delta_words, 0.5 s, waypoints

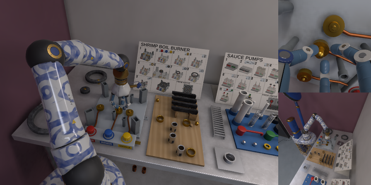R -56 632 677, 0 100 0, -22 0 -98, 25, tips 0 -20 146, 18 10 147, -18 11 147. Base. Camera 701, 4 62 78, 100 -6 0

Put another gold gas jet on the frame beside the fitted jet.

R right 91 up 8 near 22 ccw 59 open 1t500500500i500500500m500500500 B500500500
